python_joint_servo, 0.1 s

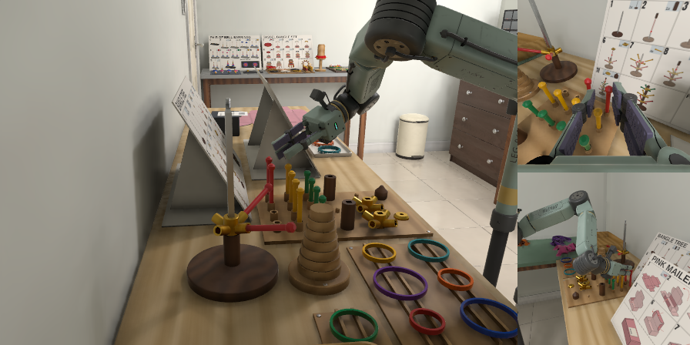R joints 33 114 114 113 121 109 -138, 501 -473 123, 91 -8 -41, -9 -100 1, 28. Torso joints 614. Base. Camera 1105 224 399, -57 -75 -34, -80 60 0
arm.servo_j([0.583, 1.983, 1.985, 1.970, 2.105, 1.901, -2.404])
arm.gripper.move(0.028)
torso.move(0.614)
base.move(0.000, 0.000, 0.000)

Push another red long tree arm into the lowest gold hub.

arm.servo_j([0.604, 1.977, 2.023, 1.954, 2.134, 1.865, -2.391])
